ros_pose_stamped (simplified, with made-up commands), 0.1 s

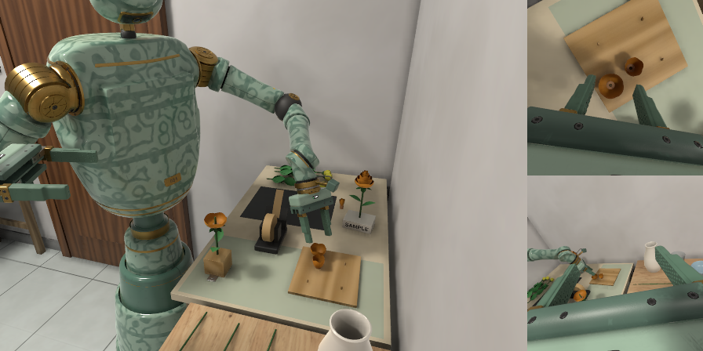R 345 -343 399, 77 64 -7, 64 -77 -5, 110. L 543 147 78, 38 -17 -91, -41 -91 0, 56. Base. Camera 879 -581 626, -52 74 -42, 82 58 -1
right_pose: {position: {x: 0.3451, y: -0.3430, z: 0.3986}, orientation: {x: -0.695, y: -0.230, z: -0.635, w: 0.249}}
right_gripper: {position: 0.1100}
left_pose: {position: {x: 0.5435, y: 0.1472, z: 0.0778}, orientation: {x: 0.956, y: -0.203, z: 0.207, w: 0.047}}
left_gripper: {position: 0.0556}
base: {forward: 0.0000, left: 0.0000, turn_left: 0.000}

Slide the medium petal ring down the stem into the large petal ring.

right_pose: {position: {x: 0.3447, y: -0.3429, z: 0.3987}, orientation: {x: -0.694, y: -0.230, z: -0.635, w: 0.249}}
left_pose: {position: {x: 0.5461, y: 0.1493, z: 0.0683}, orientation: {x: 0.956, y: -0.202, z: 0.208, w: 0.047}}
base: {forward: 0.0000, left: 0.0001, turn_left: 0.000}
